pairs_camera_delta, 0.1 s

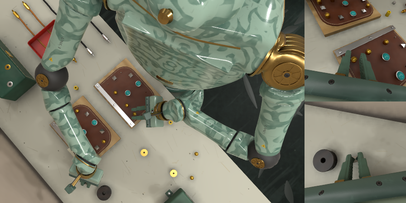R -252 311 1069, -19 60 78, -94 -35 3, 13. L -65 47 1078, -76 10 64, -3 -99 11, 21. Base. Camera 1125, -1 -10 -99

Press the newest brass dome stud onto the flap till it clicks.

R: rotation rx=+0.0 ry=-0.1 rz=+0.0 grip=-13 | L: position x=+0 y=+0 z=-3 rotation rx=+0.0 ry=-0.1 rz=+0.0 | base forward=+0 left=+0 turn_left=+0.0
